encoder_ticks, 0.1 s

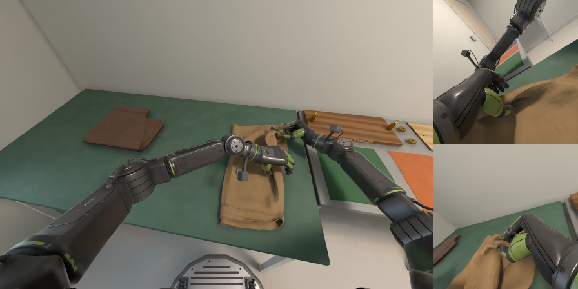R joints 35 47 -38 66 141 -36 -19, 607 -261 831, 18 93 -32, 98 -14 14, 2, tips 16 26 124, 23 43 123, 6 43 124, -10 43 56, -22 41 51. L joints 57 3 -76 74 94 -37 -46, 423 -229 796, 0 -44 -90, 4 90 -44, 39, tips 15 -20 125, 21 -75 125, 4 -74 126, -13 -74 121, -28 -77 109. Torso joints 343. Base. Head 0 48. Camera 101 -3 1309, 67 0 -75, 0 -100 0
2441,2578,1620,2800,3657,1636,1829,2,16,26,124,23,43,123,6,43,124,-10,43,56,-22,41,51,2698,2078,1184,2887,3119,1626,1528,39,15,-20,125,21,-75,125,4,-74,126,-13,-74,121,-28,-77,109,343,0,0,2048,2047,2595

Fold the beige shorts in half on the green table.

2441,2578,1620,2801,3657,1636,1829,0,18,56,113,19,32,118,4,33,117,-11,43,56,-21,41,51,2699,2048,1179,2865,3106,1634,1538,39,15,-19,124,21,-75,125,4,-74,126,-13,-74,122,-27,-76,109,343,0,0,2048,2048,2595
